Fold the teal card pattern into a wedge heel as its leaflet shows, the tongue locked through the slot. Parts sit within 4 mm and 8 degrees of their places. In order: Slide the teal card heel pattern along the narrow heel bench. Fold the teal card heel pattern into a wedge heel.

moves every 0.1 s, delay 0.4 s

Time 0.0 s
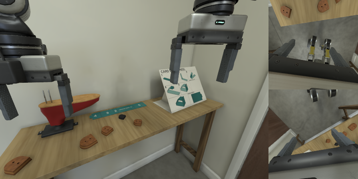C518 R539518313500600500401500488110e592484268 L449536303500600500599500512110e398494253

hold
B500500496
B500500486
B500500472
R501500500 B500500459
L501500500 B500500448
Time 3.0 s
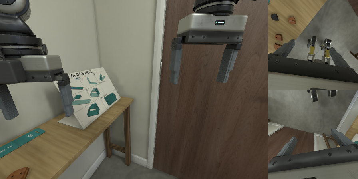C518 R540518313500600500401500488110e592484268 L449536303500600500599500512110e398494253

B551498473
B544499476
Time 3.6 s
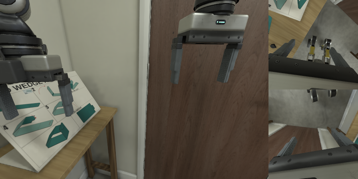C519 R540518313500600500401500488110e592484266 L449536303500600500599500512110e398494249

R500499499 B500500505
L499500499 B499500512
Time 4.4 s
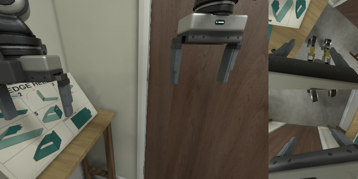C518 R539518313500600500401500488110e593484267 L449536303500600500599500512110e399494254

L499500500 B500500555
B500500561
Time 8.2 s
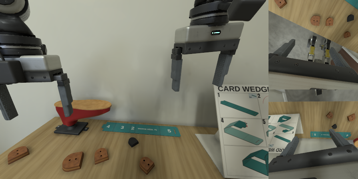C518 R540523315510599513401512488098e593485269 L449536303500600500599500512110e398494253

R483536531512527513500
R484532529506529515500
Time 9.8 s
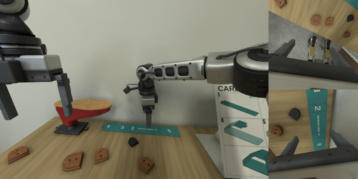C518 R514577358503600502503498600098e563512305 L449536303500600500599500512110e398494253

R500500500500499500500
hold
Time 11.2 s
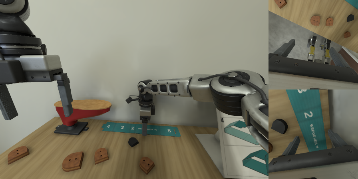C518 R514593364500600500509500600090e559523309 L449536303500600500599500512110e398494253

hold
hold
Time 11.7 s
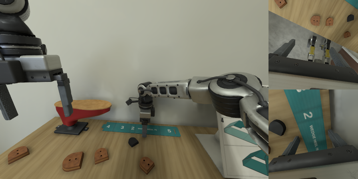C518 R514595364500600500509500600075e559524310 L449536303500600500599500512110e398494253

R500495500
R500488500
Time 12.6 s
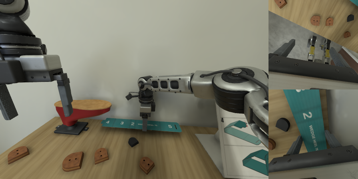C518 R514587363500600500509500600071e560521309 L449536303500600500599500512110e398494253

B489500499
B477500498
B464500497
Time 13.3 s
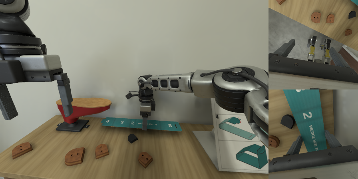C519 R514587363500600500509500600071e559521310 L449536303500600500599500512110e398494254

B438501495
B439501495
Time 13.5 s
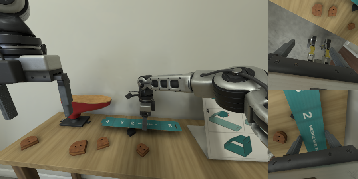C518 R514587363500600500509500600071e560521309 L449536303500600500599500512110e398494253

B443500496
B450500497
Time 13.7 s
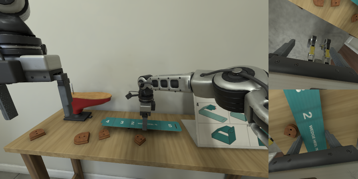C518 R514587363500600500509500600071e559521312 L449536303500600500599500512110e398494256

B459500497
B470500497
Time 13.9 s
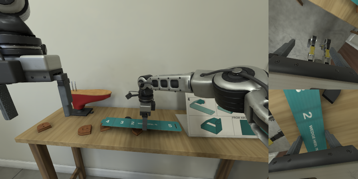C518 R514587363500600500509500600071e560521309 L449536303500600500599500512110e398494253

B481500498
hold
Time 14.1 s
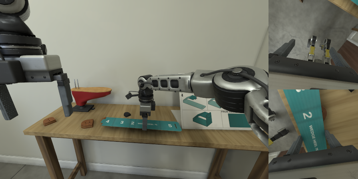C518 R514587363500600500509500600071e560521309 L449535303500600500599500512110e398494253

hold
hold
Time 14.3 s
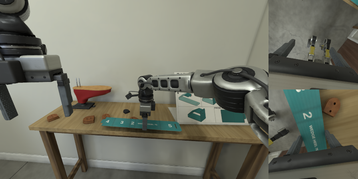C518 R514587363500600500509500600071e559521311 L449536303500600500599500512110e398494255

hold
hold
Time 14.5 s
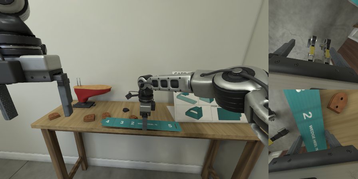C518 R514587364500600500509500600071e560521309 L449535303500600500599500512110e398494253

hold
R506502500500498500500
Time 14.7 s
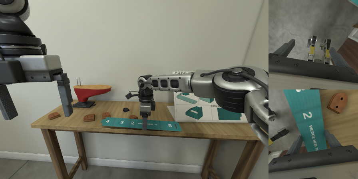C518 R514587363500600500509500600071e560520308 L449536303500600500599500512110e398494252

R510504500500497500500
R509507500
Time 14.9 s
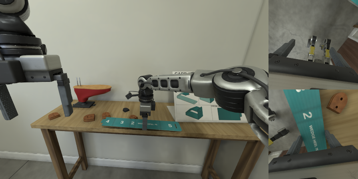C518 R514587363500600500509500600071e560521309 L449536303500600500599500512110e398494253

R504510500500499500500
R502513500
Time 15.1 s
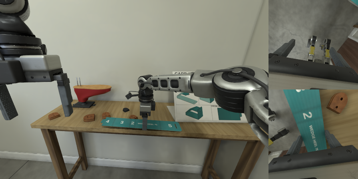C518 R514587363500600500509500600071e560521309 L449536303500600500599500512110e398494253

R501515500
R500512500
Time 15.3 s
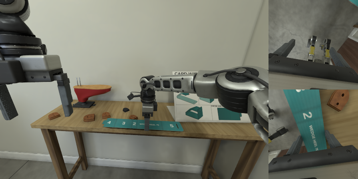C518 R517589363500600500506500600071e562521309 L449536303500600500599500512110e398494253

R500507501
R500503500
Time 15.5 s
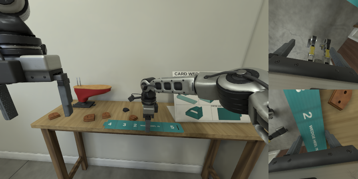C518 R517591363500600500506500600071e563522309 L449536303500600500599500512110e398494253

hold
hold
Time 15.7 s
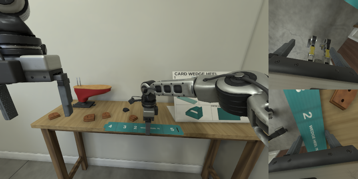C518 R517594363500600500506500600071e563523309 L449536303500600500599500512110e398494253

hold
R500500500500500500517 L499507502501500504460
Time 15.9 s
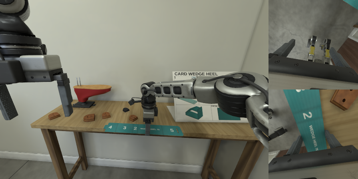C518 R517595364500600500506500600071e563524310 L449536303500600500599500512110e398494253

L499515504503500508460
L499519505503500509460
R500498500 L499521505503501510460
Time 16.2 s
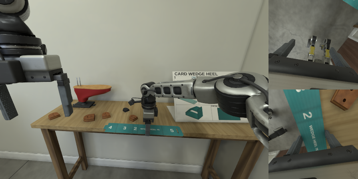C518 R517595363500600500506500600071e563524310 L449536303500600500599500512110e398494253

R500493500 L498525507504502514460
R501487499 L498529509505503517489e519492513
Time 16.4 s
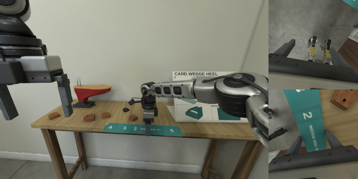C518 R517595363500600500506500600088e563524310 L449537303498600501599502512095e399494253

R504482493 L499529510505504517500
R509478484499501501460 L500528510504505517500
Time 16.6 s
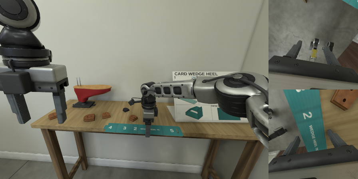C518 R517595363500600500506500600088e563524310 L448542304489599503599511512052e401494256

R518479468498502503460 L500527510504506517500
R526483454498504505460 L501525510504507517500
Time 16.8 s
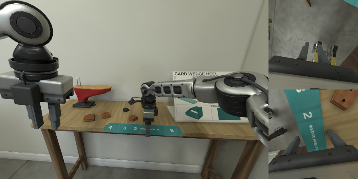C518 R517593363500600500506500600088e563523309 L448548306477597507597522511026e405492259

R530488446497507508471e561483470 L502522510503508516500
R531495444495510511500e562493465 L502521512503508516500
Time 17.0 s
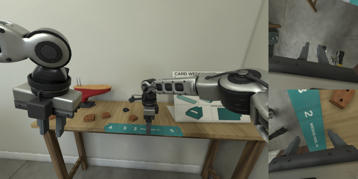C518 R518590362500600500506500600088e565521308 L447553308468594510594532509026e407491261

R530501446493514515500e564507461 L503521513503509516500
R528504450491517519500e565522456 L504520513503510515500
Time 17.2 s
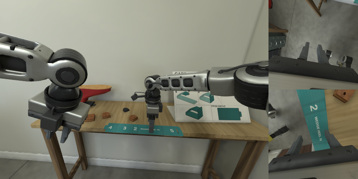C518 R522585356498600499507501600055e573516306 L447560310456589514590544506026e413491265

R524506459490520521500e560537454 L505518514504511515500
R519507469490522522500e549544454 L507517514504511514500
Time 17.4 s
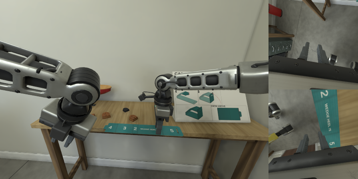C518 R529582344492600498512503599026e586512299 L448565312446582519584555502026e419491270

R514508480490523523500 L508517515504511514500
R511507489491523524500 L507516515504512514500
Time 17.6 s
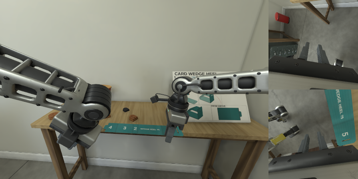C518 R537582329477597494524512596026e608516286 L448571316436572526574567497026e430493277

R509507496491523523500 L508515516504513513500
R508507501491523523500 L510514516504513512500
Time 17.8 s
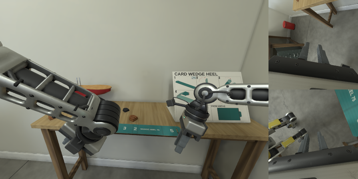C518 R542584321460591492536524590026e620526276 L449575319430563533565576493026e437495281

R507506506491523523500 L511513517505513512500e521522512
R506505510491522523500 L512513517506513512500e512527514
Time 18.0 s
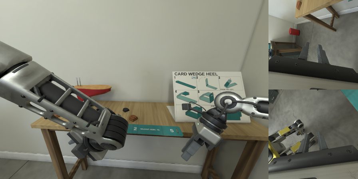C518 R544585318447585493544534583026e623530271 L451578322428557539558581490026e441497283

R505505514492522523500 L512513517506514511500e510528513
R507505517492523523500 L514511518506514511500e509526511
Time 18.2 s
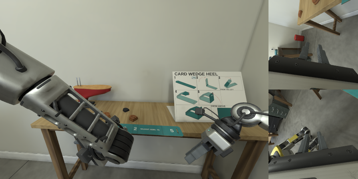C518 R547587317429571500552552568026e629540258 L453582326426546550546588487026e450502287

R507506519492523522500 L515510519506514510500e505528511
R507506522492522522500 L515511520506514510500e502528510
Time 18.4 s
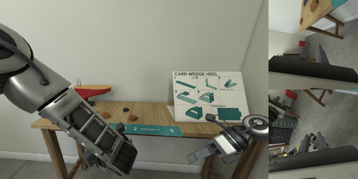C518 R548588319418557509552566555026e631543253 L455584330428537559536592487026e453508290

R508505524492521521500 L515511520506514509500e502527508
R509505525493521520500e498503512 L517510521507514508500e499527508
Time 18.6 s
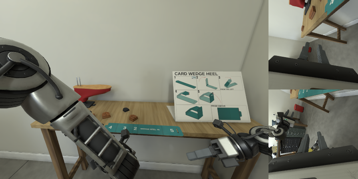C518 R549589322412543521548578541026e631544250 L458587334432528568526596487026e456514292

R509506526493521520500e497507514 L514507519506512507500e498524507
R509506528493520520500e496510517 L511505517505509505500e494518505
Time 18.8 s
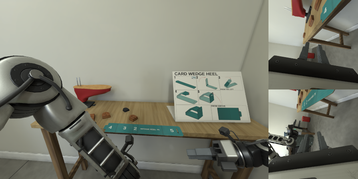C518 R551590327411530534540587528026e631545251 L461590339438519576517598489026e456521295

R510506531494519519500 L509504516504508504500e494514503
R509507527495515514500 L508504515503506503500e495512502
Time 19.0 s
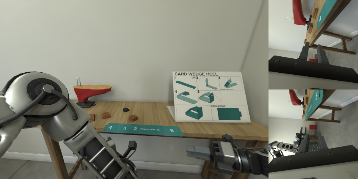C518 R553591332413519546529594517026e631545253 L465592343445511583509599493026e456527296

R505502517497509508500 L505502510502504502500e494510502
Le496504501
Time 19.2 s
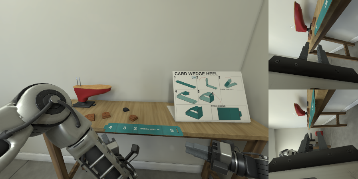C518 R554592336417512554521597510026e630545255 L467593346450506587505600496026e456529297

hold
hold
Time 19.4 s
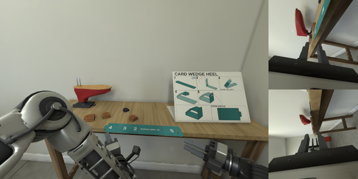C518 R556594343425503566507600503026e629548259 L469594350455502590501600499026e455533297

R501500506 L500500506
R501500512 L501500512e495505501
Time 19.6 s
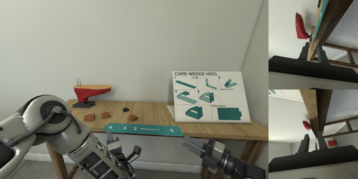C518 R557595347430500571501600500026e628549262 L471595353458500591500600500026e453535298

R501500515 L501500515e492507501
R501500515 L501501515e490509501
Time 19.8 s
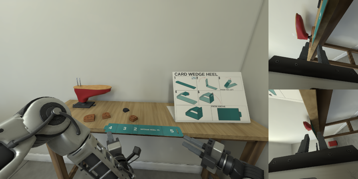C518 R557595347430500571500600500026e628550262 L471595353459499591499600500026e453536298

R501500512 L501500513e492509501
R500499508 L500500509e494504500
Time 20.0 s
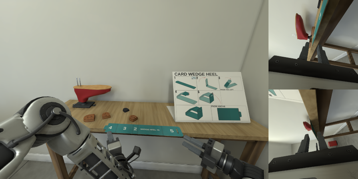C518 R557595348430500571500600500026e628550263 L471595354459499591500600500026e453536298

R500500504e499502503 Le496502501
hold
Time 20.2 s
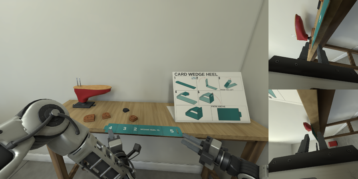C518 R557595353430500571500600500026e626550266 L471595358459500591500600500026e450538298

L500499500
R500502500500500500474 L501501500500500500474
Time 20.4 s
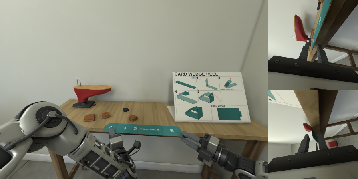C518 R557595355430500571500600500026e626551267 L471595360458500591500600500026e450539298

R500500500
hold
